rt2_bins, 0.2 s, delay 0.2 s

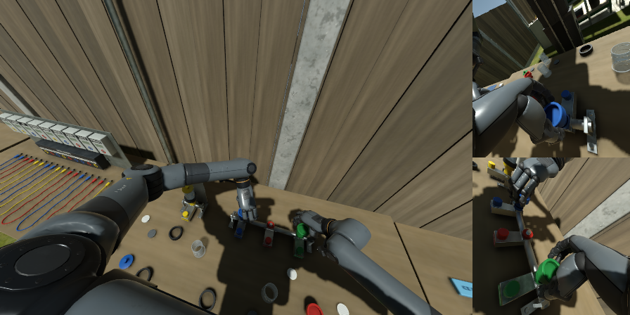R 471 -167 105, 1 0 -100, 76 65 0, 58, tips 17 9 124, 27 84 125, 6 84 125, -16 84 121. L 475 93 105, 0 0 -100, 81 59 0, 58, tips 17 -9 124, 27 -84 124, 6 -84 124, -16 -84 121. Base. Camera 129 23 776, 70 21 -68, 29 -96 0

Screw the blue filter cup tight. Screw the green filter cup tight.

0 129 127 128 126 128 197 99 128 128 128 128 128 128 128 128 128 128 128 128 128 128 128 128 128 196 101 128 128 128 128 128 128 128 128 128 128 128 128 128 128 128
